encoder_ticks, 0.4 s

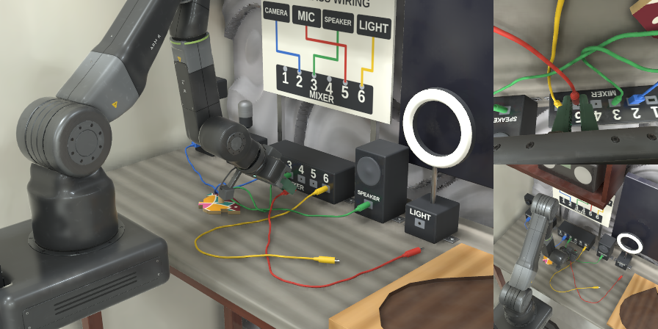R joints -9 56 115 10 -39 -3, 553 -12 51, 73 0 -68, -1 100 -1, 11. Torso joints 467. Base. Camera -447 -1090 679, 59 72 -36, 76 -65 -3
1946,2687,3361,2162,1605,2019,11,467,0,0,2048

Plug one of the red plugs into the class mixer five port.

1939,2694,3352,2168,1612,2018,0,467,0,0,2048
